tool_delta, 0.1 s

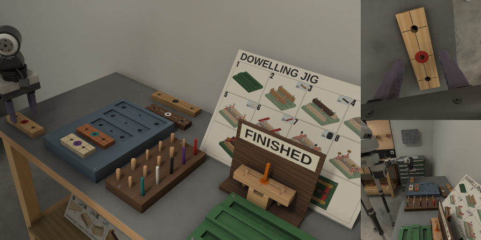R -431 554 858, 0 100 0, -62 0 -78, 52. Base. Camera 571, 3 54 84, 100 -5 0

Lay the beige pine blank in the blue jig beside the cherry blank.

R499500506500500499500 B500500500
